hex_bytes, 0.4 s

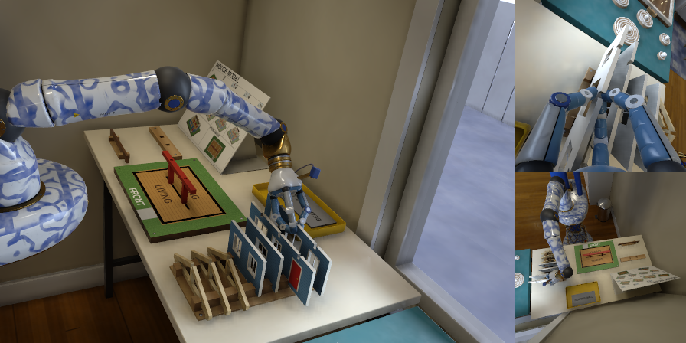R 175 664 1018, 29 70 -65, -90 -3 -44, 3, tips 0 -13 146, 5 5 145, -6 5 144. Base. Camera 764, 6 46 89, 99 -13 0

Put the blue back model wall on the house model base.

97B82E488800800800ECA80080080080C7FC80C7F28047FF800800800
